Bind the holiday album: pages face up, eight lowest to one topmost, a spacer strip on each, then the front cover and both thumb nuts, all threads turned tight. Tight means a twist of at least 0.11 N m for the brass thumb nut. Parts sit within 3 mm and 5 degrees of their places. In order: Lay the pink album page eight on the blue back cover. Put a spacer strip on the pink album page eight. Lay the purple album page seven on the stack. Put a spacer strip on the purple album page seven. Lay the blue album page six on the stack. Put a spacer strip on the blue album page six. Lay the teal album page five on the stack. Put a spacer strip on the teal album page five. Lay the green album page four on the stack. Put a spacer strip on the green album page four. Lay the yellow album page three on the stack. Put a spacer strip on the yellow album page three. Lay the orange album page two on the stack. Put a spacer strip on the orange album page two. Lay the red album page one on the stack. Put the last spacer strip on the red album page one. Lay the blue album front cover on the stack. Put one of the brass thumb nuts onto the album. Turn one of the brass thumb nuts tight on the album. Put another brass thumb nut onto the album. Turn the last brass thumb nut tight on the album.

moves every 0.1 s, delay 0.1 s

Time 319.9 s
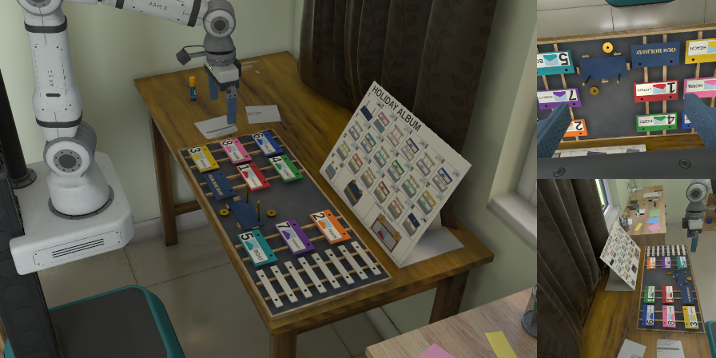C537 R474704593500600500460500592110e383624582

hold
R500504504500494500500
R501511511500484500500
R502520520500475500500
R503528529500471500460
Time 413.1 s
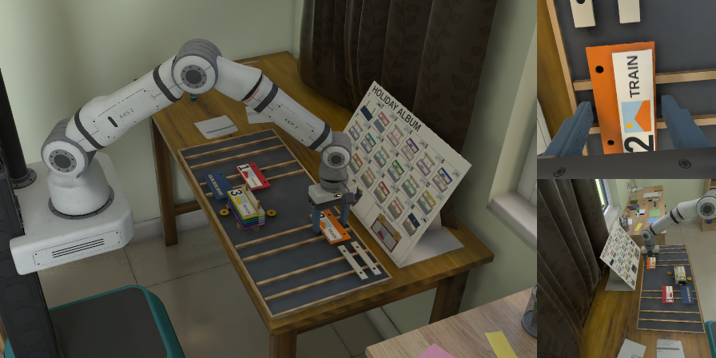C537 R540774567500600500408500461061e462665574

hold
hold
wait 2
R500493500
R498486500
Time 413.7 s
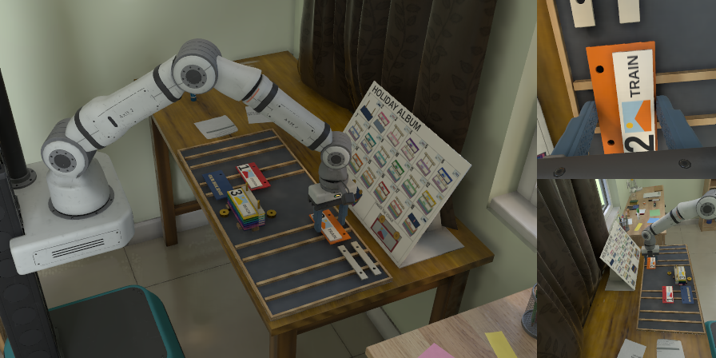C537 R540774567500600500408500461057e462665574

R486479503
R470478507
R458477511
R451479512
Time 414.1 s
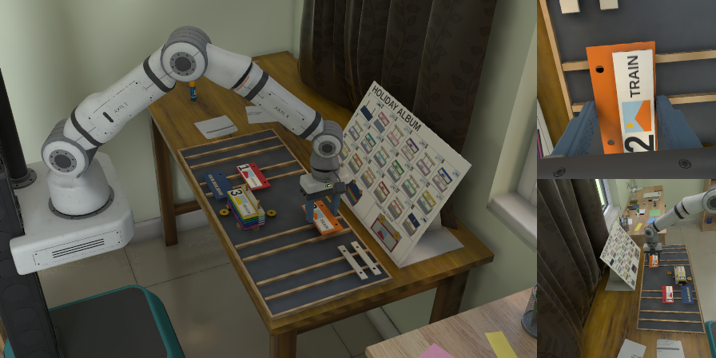C537 R531765570501600500408500461057e453655576

R449480512
R448481512
R448483513
R447487513
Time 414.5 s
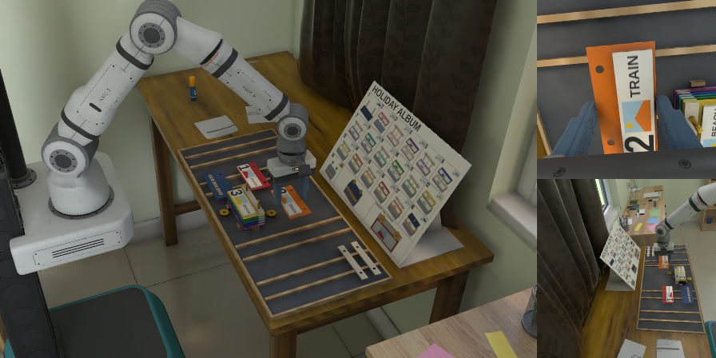C537 R510758575501600500408501461057e437641579

R447492513
R449496512
R459500511
R471502507
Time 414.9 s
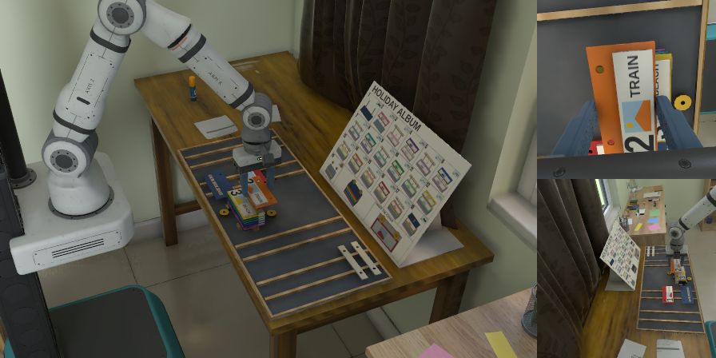C537 R491756580501600500408500461057e423633581

R485502504
R494501501
hold
hold
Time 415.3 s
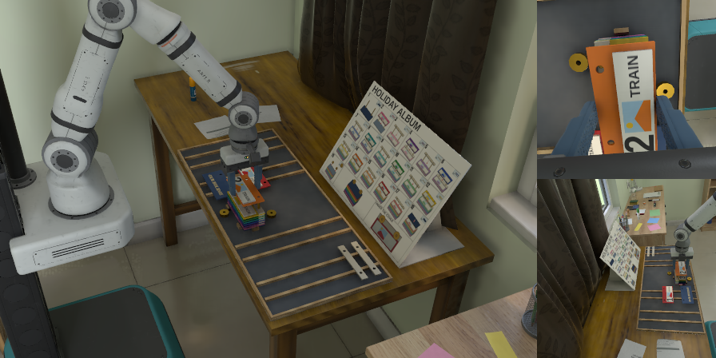C537 R487756581500600500408500461057e420632581

hold
R501502500
R501504500
R501507500
R500509500
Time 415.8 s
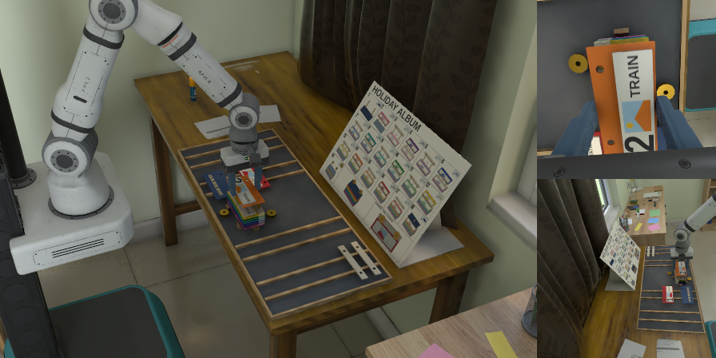C537 R487757581500600500408500461057e422633581

R499510500
R500511500
R500511500
R500511500
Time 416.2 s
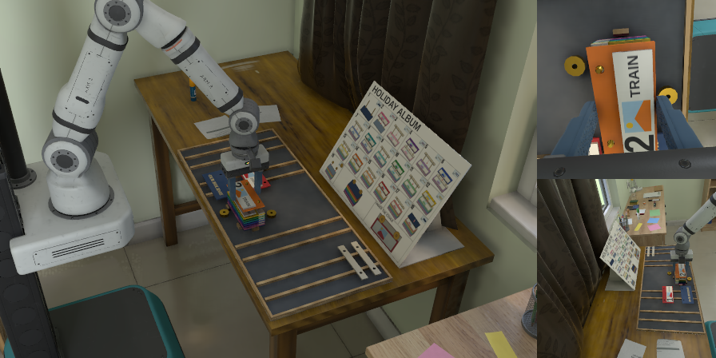C537 R487762581500600500408500461057e425634581

R500508500
R500504500500500500510
R500501500500500500508
R500500500
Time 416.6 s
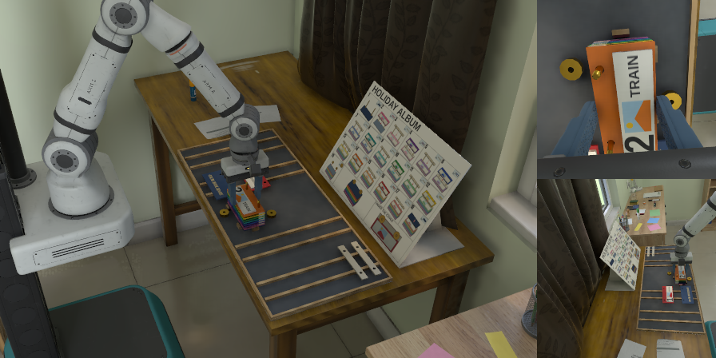C537 R487764581500600500408500461062e426635581

hold
hold
hold
R500493500
R502485499500500500460
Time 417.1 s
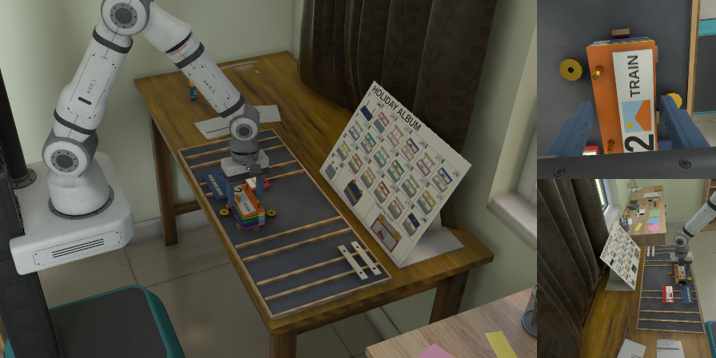C537 R487764581500600500408500461065e426635581

R511477492500500500460
R522475484500500500466
R535482475
R543492471
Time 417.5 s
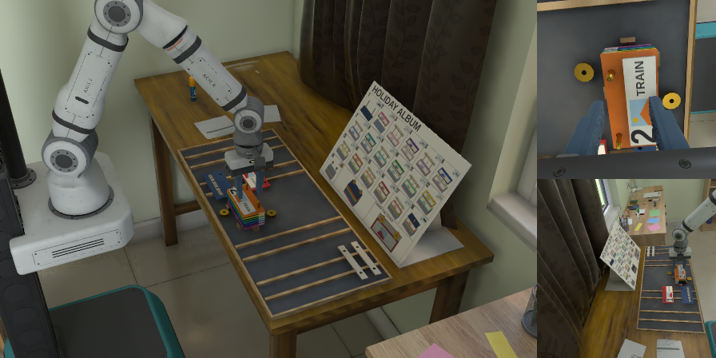C537 R493756577500600500408500461034e425634579

R547503468
R548508467
R547510467
R547510467
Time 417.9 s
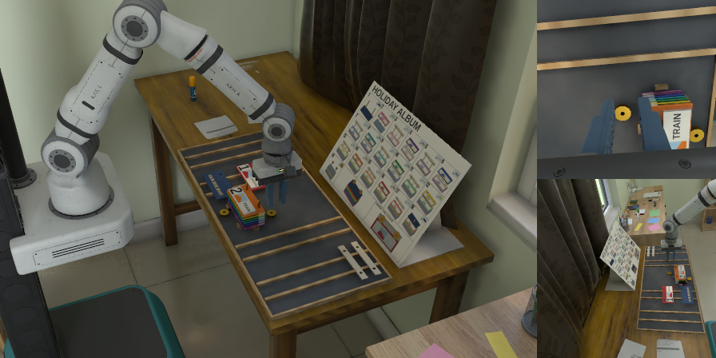C537 R511756564499600500408500461022e439643573

R547510467
R548510467
R548511467
R547511468
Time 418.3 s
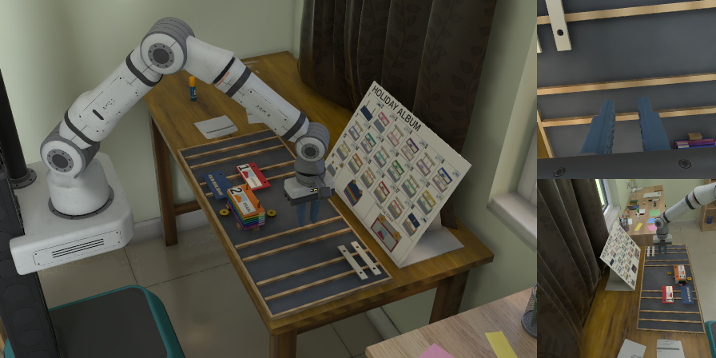C537 R530760550499600500408499461022e453656566

R546511468
R544511470
R535513476
R523513484
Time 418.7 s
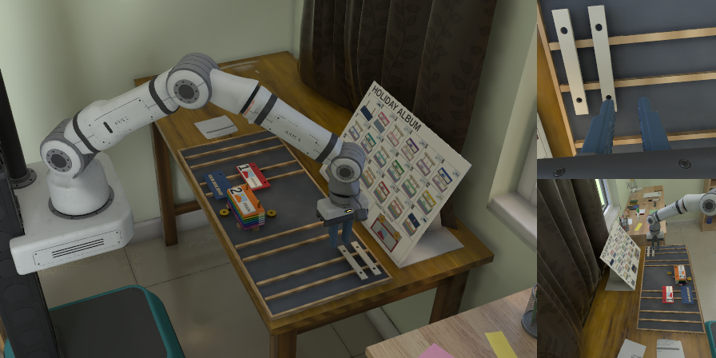C537 R547765538499600500408499461022e465674559

R511508492
hold
hold
hold
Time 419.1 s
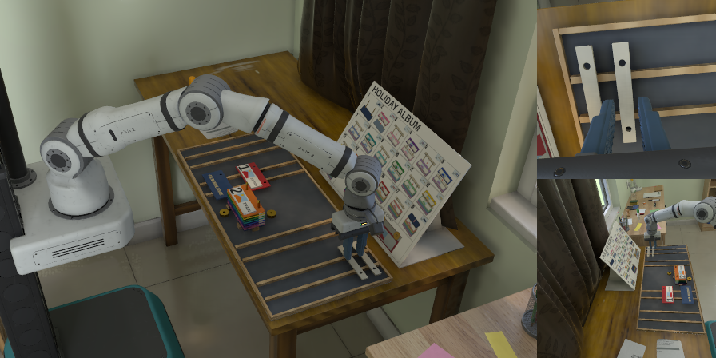C537 R552768535500600500408500461022e467678558

hold
R501508501
R501515501
R500517500
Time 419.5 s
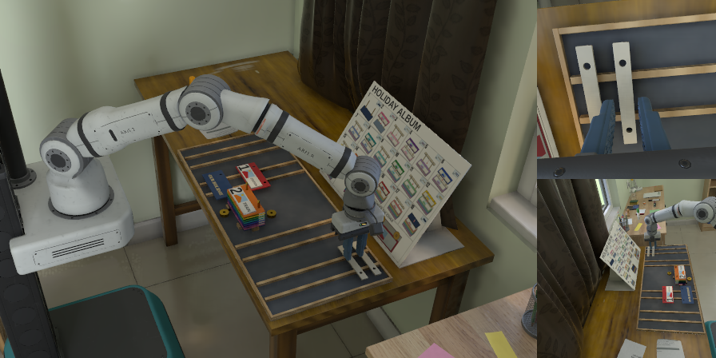C537 R552770535500600500408500461022e467679558

R500511500
hold
R500502500
hold
